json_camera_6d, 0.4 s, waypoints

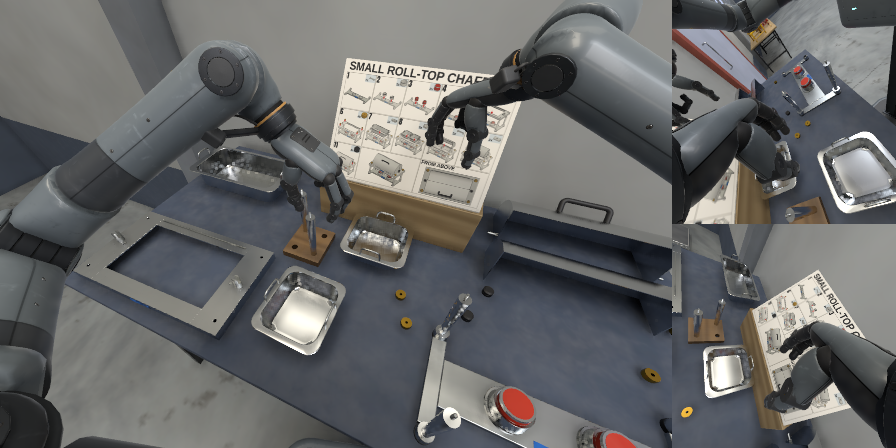R 210 -138 483, 0 70 72, -40 -66 64, 69, tips 17 4 124, 27 89 125, 6 89 125, -13 40 66. L -35 -28 456, -1 70 71, -96 -22 20, 44, tips 17 -17 123, 26 -77 124, 6 -77 124, -13 -40 66. Base. Camera 602, 0 -70 -72
{"right": {"position": [0.210, -0.138, 0.483], "rotation": [-0.919, 0.282, -0.277, -0.395, -0.658, 0.641], "gripper": 0.069, "thumb": [0.017, 0.004, 0.124], "index": [0.027, 0.089, 0.125], "middle": [0.006, 0.089, 0.125], "ring": [-0.013, 0.040, 0.066]}, "left": {"position": [-0.035, -0.028, 0.456], "rotation": [-0.296, 0.680, -0.671, -0.955, -0.215, 0.203], "gripper": 0.044, "thumb": [0.017, -0.017, 0.123], "index": [0.026, -0.077, 0.124], "middle": [0.006, -0.077, 0.124], "ring": [-0.013, -0.040, 0.066]}, "base": [0.000, 0.000, 0.000]}

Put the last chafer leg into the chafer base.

{"right": {"position": [0.210, -0.137, 0.481], "rotation": [-0.919, 0.281, -0.278, -0.395, -0.661, 0.638], "gripper": 0.068, "thumb": [0.017, 0.005, 0.124], "index": [0.027, 0.089, 0.125], "middle": [0.006, 0.089, 0.125], "ring": [-0.013, 0.041, 0.066]}, "left": {"position": [-0.035, -0.027, 0.455], "rotation": [-0.296, 0.682, -0.669, -0.955, -0.217, 0.201], "gripper": 0.044, "thumb": [0.017, -0.016, 0.123], "index": [0.027, -0.077, 0.124], "middle": [0.006, -0.077, 0.124], "ring": [-0.013, -0.040, 0.066]}, "base": [-0.001, 0.000, 0.074]}
